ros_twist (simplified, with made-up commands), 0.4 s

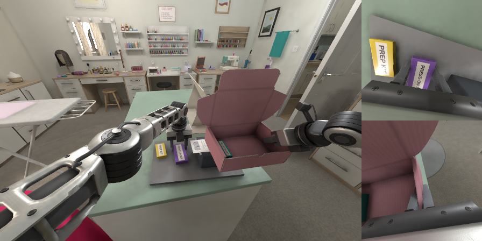R 428 -395 150, 68 2 -74, 2 -100 -1, 9. L 556 -64 29, 0 0 -100, 3 -100 0, 54. Base. Head -8 32. Camera 129 -13 457, 84 -12 -53, -14 -99 0

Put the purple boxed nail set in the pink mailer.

right_twist: {linear: {x: 0.000, y: 0.000, z: 0.000}, angular: {x: 0.00, y: 0.00, z: 0.00}}
right_gripper: {position: 0.000}
left_twist: {linear: {x: 0.002, y: -0.002, z: 0.087}, angular: {x: 0.00, y: 0.00, z: 0.00}}
left_gripper: {position: 0.047}
cmd_vel: {linear: {x: 0.000, y: 0.000}, angular: {z: 0.000}}
head: {pan: 0.00, tilt: 0.00}
